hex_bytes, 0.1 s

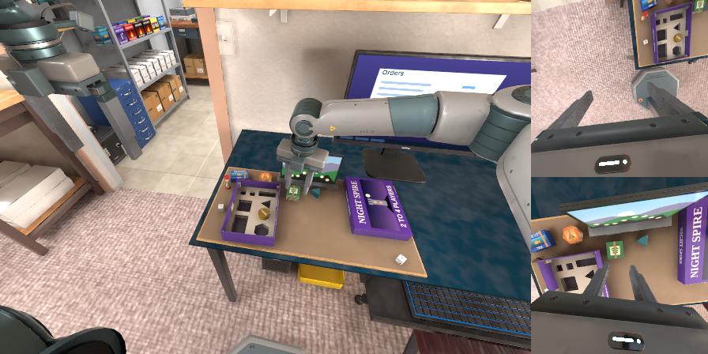R 102 490 450, 3 99 10, 90 2 -43, 48. L -325 249 337, 0 100 0, 98 0 -19, 128. Base. Camera 588, 0 70 71, 100 0 0

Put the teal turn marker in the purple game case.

8C68AE84080583C785A047FD7FC800800800800000800800800
